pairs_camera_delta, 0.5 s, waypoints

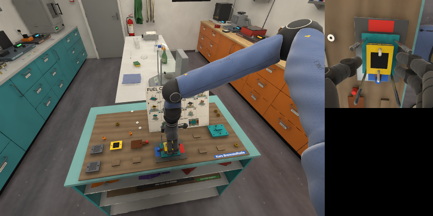R 43 204 771, 0 73 68, 14 68 -72, 67, tips 0 -45 177, 15 44 178, -15 44 178. Base. Head -4 42. Camera 754, 0 -74 -67

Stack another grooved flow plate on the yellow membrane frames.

position x=-25 y=-61 z=-65 rotation rx=-0.1 ry=+0.1 rz=-0.1 grip=+1 thumb thumb_x=+0 thumb_y=-1 thumb_z=+0 index index_x=+0 index_y=+0 index_z=+0 middle middle_x=+0 middle_y=+0 middle_z=+0 | base forward=+0 left=+0 turn_left=+0.0 | head pan=-0.1 tilt=+0.0
